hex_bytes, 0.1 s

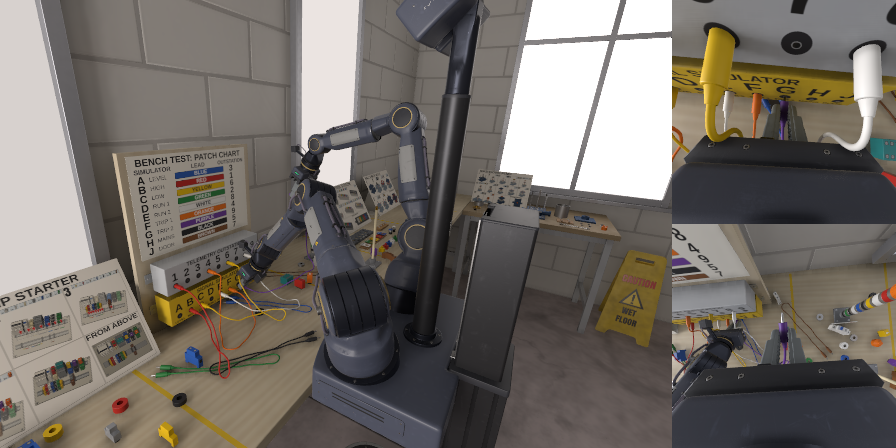R -144 295 1213, -42 87 25, 52 0 86, 11. L -316 605 1070, -52 80 31, 51 0 86, 11. Base. Camera 679, 1 32 95, 100 -4 0

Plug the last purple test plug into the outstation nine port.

800800800800800800FFE8287FA818800800800FF8800800800
